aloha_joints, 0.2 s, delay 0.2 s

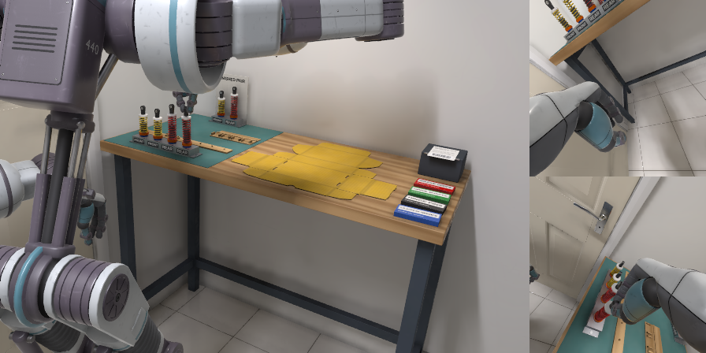R joints 120 45 -104 123 79 -45 16, 574 2 1004, -1 -2 -100, 40 92 -2, 0, tips 21 47 153, 24 70 155, 9 55 82. L joints -22 25 -17 140 -16 -58 36, 274 169 688, 0 0 -100, -100 0 0, 20, tips 22 -38 153, 30 -78 154, 6 -78 154. Torso joints 473. Base. Camera -753 -479 1333, 92 16 -36, 19 -98 6
[-0.385, 0.441, -0.294, 2.452, -0.285, -1.017, 0.626, 0.17, 0.022, -0.038, 0.153, 0.030, -0.078, 0.154, 0.006, -0.078, 0.154, 2.089, 0.788, -1.808, 2.155, 1.378, -0.782, 0.279, 0.00, 0.021, 0.047, 0.153, 0.024, 0.070, 0.155, 0.009, 0.055, 0.082, 0.473, 0.000, 0.000, 0.000]

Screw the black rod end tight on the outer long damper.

[-0.383, 0.442, -0.293, 2.457, -0.284, -1.019, 0.625, 0.17, 0.022, -0.038, 0.153, 0.030, -0.078, 0.155, 0.006, -0.079, 0.154, 2.057, 0.755, -1.767, 2.278, 0.938, -1.077, 1.100, 0.00, 0.022, 0.056, 0.150, 0.025, 0.061, 0.152, 0.009, 0.056, 0.079, 0.471, 0.000, 0.000, 0.000]
